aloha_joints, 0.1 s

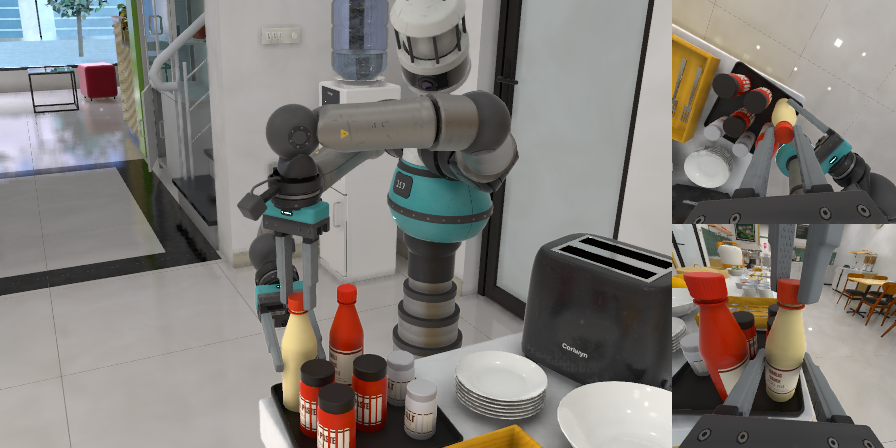R joints 72 -17 -88 44 -54 22 -58, 464 365 79, 16 93 -34, 99 -17 0, 49. L joints -51 132 47 67 117 -90 -138, 464 365 176, -1 0 -100, 54 -84 -1, 27. Torso joints 167. Camera 770 1127 575, -41 -85 -34, -90 43 0
[-0.896, 2.303, 0.817, 1.165, 2.051, -1.564, -2.413, 0.33, 1.260, -0.294, -1.531, 0.768, -0.940, 0.390, -1.009, 0.61, 0.167]

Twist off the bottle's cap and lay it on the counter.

[-0.893, 2.305, 0.810, 1.165, 2.055, -1.561, -2.362, 0.00, 1.260, -0.295, -1.531, 0.767, -0.940, 0.390, -1.010, 0.54, 0.167]
